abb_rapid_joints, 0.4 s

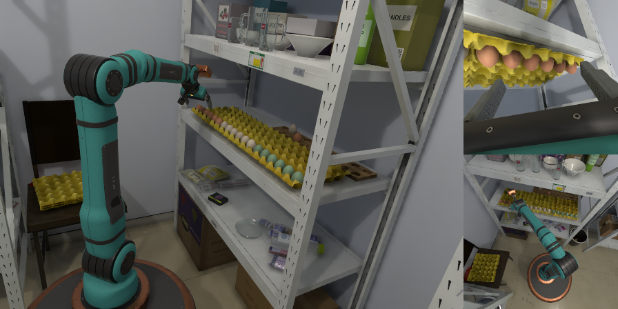R joints 31 -6 106 0 37 0, 652 -351 1025, 59 -35 -72, 52 86 0, 110. Base. Camera -827 -140 1410, 89 -24 -39, -22 -97 10
MoveAbsJ [30.7,-6.0,105.6,0.0,36.6,0.5], vmax, fine, tool0;
g_MoveTo 110.0;
Set_base [0.0,0.0,0.0];

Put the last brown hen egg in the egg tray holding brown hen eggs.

MoveAbsJ [28.5,-13.1,109.7,-20.8,44.8,31.4], vmax, fine, tool0;
